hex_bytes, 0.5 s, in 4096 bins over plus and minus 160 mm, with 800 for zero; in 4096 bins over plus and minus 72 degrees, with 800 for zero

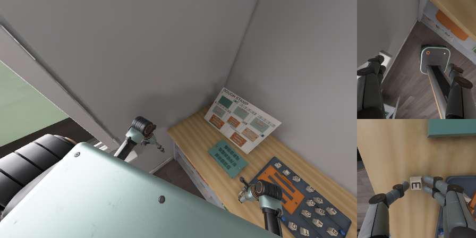R 375 815 48, 0 100 0, 79 0 61, 28, tips 0 -23 145, 12 23 147, -12 22 146. L -162 690 289, 0 100 0, 92 0 -39, 126, tips 0 75 145, 12 -74 147, -12 -74 147. Base. Camera 844, 0 81 58, 100 0 0

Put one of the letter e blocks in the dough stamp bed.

800800800800800800F9A8008B27C88007717DB8007767DA800800800800800800000800800800800800800800800800800800800
